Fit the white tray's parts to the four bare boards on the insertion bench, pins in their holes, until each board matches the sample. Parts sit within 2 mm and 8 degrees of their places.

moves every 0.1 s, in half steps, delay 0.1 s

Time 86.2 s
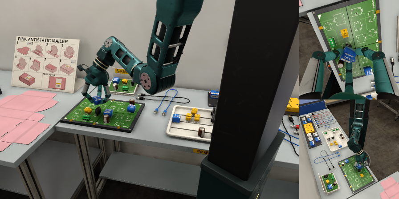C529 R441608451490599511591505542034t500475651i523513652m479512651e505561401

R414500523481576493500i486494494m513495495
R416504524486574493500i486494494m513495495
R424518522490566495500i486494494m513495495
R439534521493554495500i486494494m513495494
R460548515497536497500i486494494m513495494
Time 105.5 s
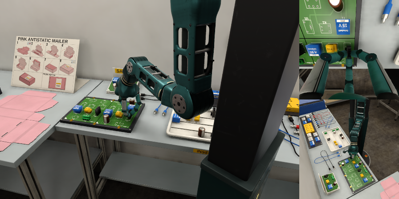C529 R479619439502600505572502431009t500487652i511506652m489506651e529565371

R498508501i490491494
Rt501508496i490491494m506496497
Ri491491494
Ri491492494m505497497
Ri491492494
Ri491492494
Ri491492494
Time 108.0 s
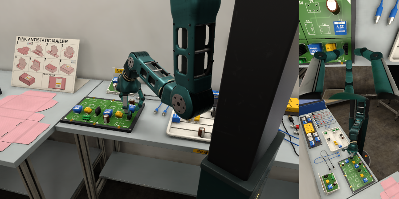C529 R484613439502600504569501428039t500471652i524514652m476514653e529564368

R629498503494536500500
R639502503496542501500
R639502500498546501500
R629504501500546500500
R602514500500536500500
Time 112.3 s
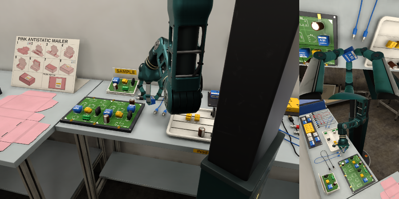C529 R498607450501600500583499444033t500475652i521512651m478513652e523565374

R360500542500430503500
R360500542500434503500
R363500543498438501500
R367500542498442501500
R373502539500448503500
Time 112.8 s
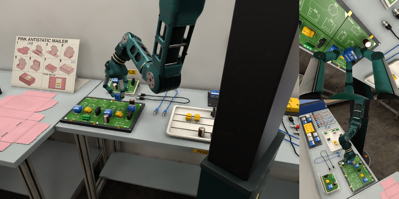C529 R460608461502600499600498506033t500475652i521512651m478513652e508560406

R395514531500458503500i489494496m513491494
R424530522500470503500m513491494
R458548512500484503500m513491494
R484558506i489494495m513491494
R498548501i489494495m513491494
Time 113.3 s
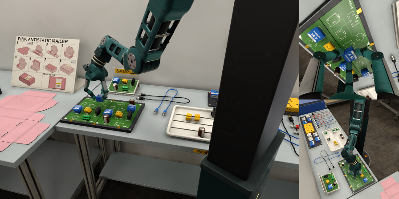C529 R443615466502600499596499529033t500475652i521512652m478513652e497553417

R501528502i489494495m513491494
R500512500i489494495m513490494
R500504500500500500500i489494495m513490494
Ri489494495m513490494
Ri489494495m513490494
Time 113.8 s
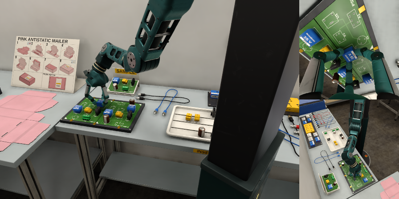C529 R443620466501600499596499529033t500475652i521512652m478513652e496552418

R502500499i489494495m513490494
R502502499i489494495m513490494
R500506500498498501500i489494495m513490494
R498508501i489494495m513490494
R500508503i489494495m512490494
R500504500i489494495m512490494
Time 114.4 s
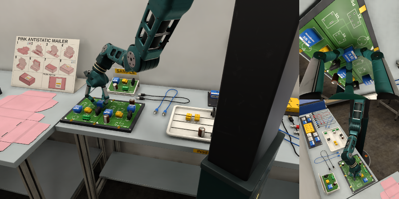C529 R443622466500600498596500529033t500475652i521512652m478513652e496551419

Ri489494495m512490494
Ri489494495m512490494
Rm512490494
Rm512490494
R500500500m512489494
Rt500508497i492496497m509492496
R500502500t500503499i497499499m503497499
R500502500t500499500i501500500m499500500
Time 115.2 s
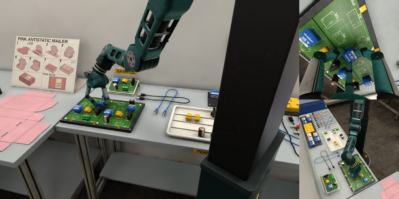C529 R443622466500600498596500529033t500475652i521512652m478513652e496551419

Rt500499500i501501500m499501500
Rt500498500i502501500m499501500
Rt500498500i502501500m498501500
R500496500t500495500i504502500m496502500
R500488500i504502500
R502476499t500503500i498499500m504498499
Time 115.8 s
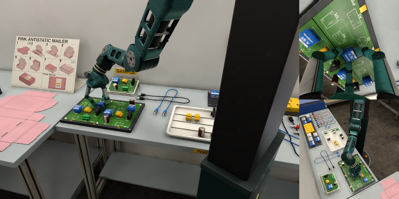C529 R443622466500600498596500529043t500470652i525514652m474515653e496551419

R509456498503496503500
R516444497508488506500m505497500
R537454495515474508500t500505500i496498500m504498500
R560474491519460510500t500505500i497498500m504498500
R581490487526448509500i497498500
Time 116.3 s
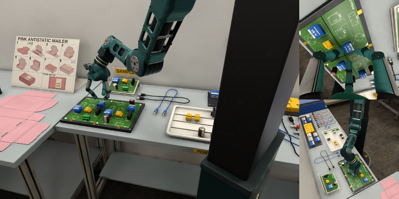C529 R446612466496600504592502538034t500475652i522513652m478513652e500555415

R591496486532440507500t500502499i497498499m504498499
R596498487537438503500t500501500i499499500m501499500
R598500485540440498500t500502499i498499499m502499499
R598500485543442489500t500505498i494497497m506496497
R595498485544446484500t500499501i500500501m499500501
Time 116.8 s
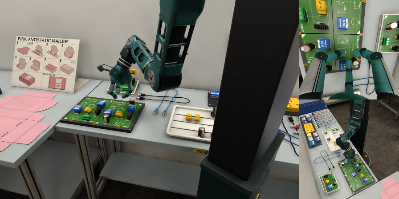C529 R471610463482594530559486580025t500480652i519511651m482510652e516564397

R598496485543448477500t500498501
R598494485542452472500
R596494487538456465500
R596496487532460457500
R597498488522462452500
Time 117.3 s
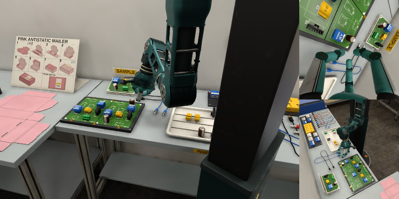C529 R493608460481583553519451585026t500479652i519511653m482511653e522566382

R596500489515462450500
R596502489509464448500
R596502489500466448500
R596504489490466448500
R597508491481466450500
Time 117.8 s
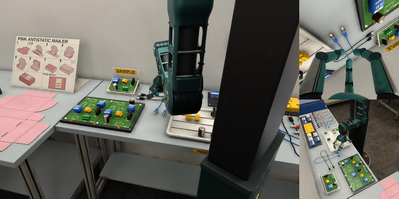C529 R520608457498582558463446576026t500479652i519511653m481511653e523565373

R597510491472464455500
R597508494466462460500
R597506494461460470500
R599506492457458477500
R600504491456454485500
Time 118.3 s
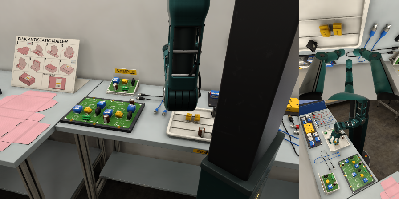C529 R543610454509592539429479567026t500479652i519511653m481511653e522566379

R599504492458454491500
R596504492463454497500
R587508492469456503500
R567520493474464506500
R546530498481474506500
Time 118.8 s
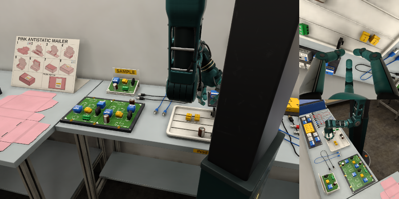C529 R566612451503600508407500537026t500479652i519511653m481511653e526565391

R524530501491486502500
R508524501
R500514500
hold
R500500500500500500500
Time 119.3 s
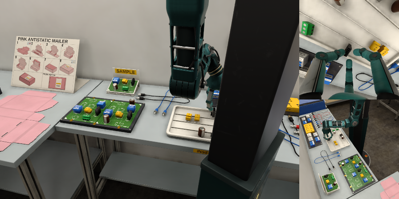C529 R572618450500600500403500525026t500479652i519511653m481511653e529564394

hold
hold
R500506500
R500512497500502500500
R500522497
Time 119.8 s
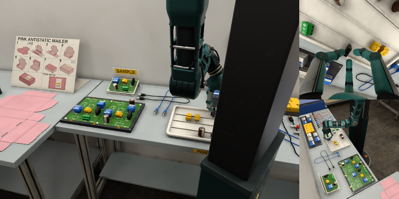C529 R572618450500600500403500525026t500479652i519511653m481511653e529564394

R500530500t500502500i497498500m503498500
R500528500t500505500i495497500m505497500
R500518500
R500508500t500505500i496498499m504498499
Rt500502499i497498498m504498498
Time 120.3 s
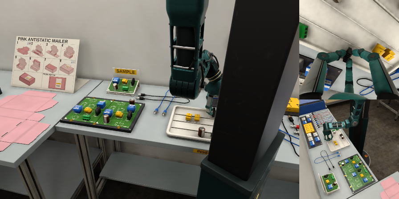C529 R572624450500600500403500526018t500482652i515509653m485509653e529564394

Rt500505497i493496496m508495496
Rt500509495i489494494m512493493
Rm510494494
Rt500510496i493496497m508495496
Rt500510495
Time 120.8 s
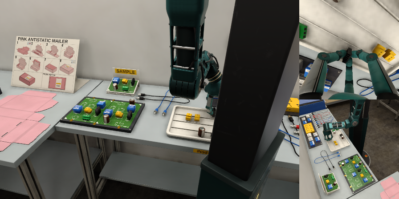C529 R572625450500600500403500526010t500483652i510506650m490506650e529564394

Ri495496497m506495496
Rt500511495i495496497m506495496
Rt500510495i495496497m506495496
R500498500i495495497m506494496
R500490500i496495497m506494496
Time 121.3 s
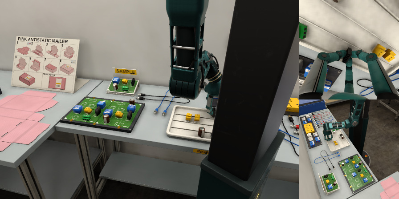C529 R572625450500600500403500526010t500483652i510506650m490506651e529564394

R497476500503502497500i496495497m505494496
R490450501515506490500i496495497m505494496
R479428500527514482500i496495497m505494496
R460428500534528484500i496494497m505493497
R443444501536542490500i497494497m505493497
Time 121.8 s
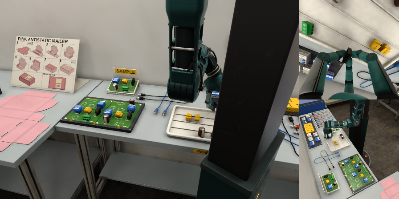C529 R570613450509599513406504533010t500483652i510506650m490506650e525565386

R433468504541550499500t500511495i497494498m505493497
R428486511545552507500i497494498m504493497
R428498517549552514500i497494498m504493497
R427500520549550521500i497494498m504493497
R426502521546546529500i497494498m504492497
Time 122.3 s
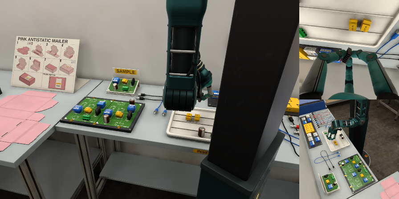C529 R554607453518590540425486565010t500483652i510506651m490506651e522566377

R426502524542544538500i497494498m504492497
R423504521529542544500i498493498m504492497
R423504518516540550500i498493497m503492496
R422504513508536553500i498493497m503492496
R421504509504536554500i498493498m503492497
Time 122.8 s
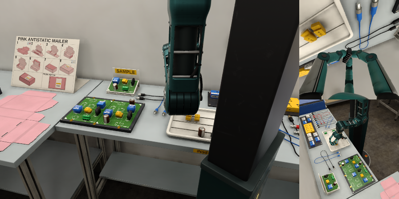C529 R533607459510579560471445578010t500483652i510506651m490506651e523565374

R420502505501538554500i499493498m501493498
R421500499500538555500i499493498m501493498
R422498495497538555500i499493498m501493498
R424496494494538555500i499493498m501493498
R425496495490538553500t500512494i499493498m501493498
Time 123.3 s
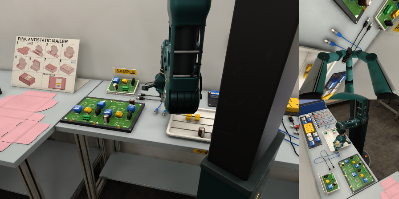C529 R513607459493580560524443579010t500483652i510506651m490506650e523565374

R425498498486540551500i499493498m501493498
R424498504471544546500i499493498m501493498
R422498511457546539500i499493498m501493498
R422500513449550530500i499493498m501493498
R421502515448554523500i499493498m501493498
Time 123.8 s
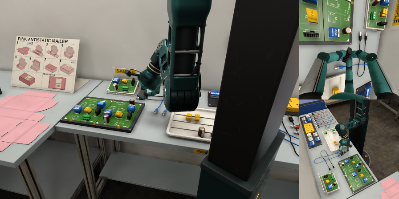C529 R493606459483588545570478568010t500483652i510506651m490506650e522566383

R421502515450556516500i499493498m501493498
R421502512452558512500i499493498m501493498
R421504512456562503500i499493498m501493498
R421504512458566497500i499493498m501493498
R422504513466566494500i499493498m501493498
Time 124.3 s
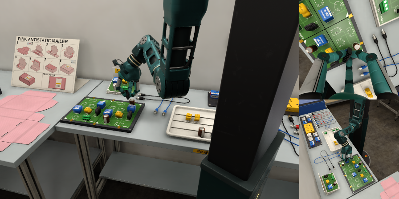C529 R476608461489598515595505532010t500483652i510506651m490506650e517564396

R424506512476564494500i499493498m501493498
R437520509489554496500i499493498m501493498
R451534505497544500500i499493498m501493498
R472550501500528500500i499493498m501493498
R487556500501514502500i499493498m501493498
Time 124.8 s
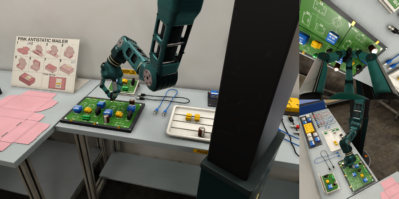C529 R458613463497600500597503478010t500483652i510506651m490506650e509561403

R498546501i499493498m501493498
R501528502i499493497m501493498
R500512500i499493497m501493498
R500504500i499493498m501493498
Ri499493498m501493498
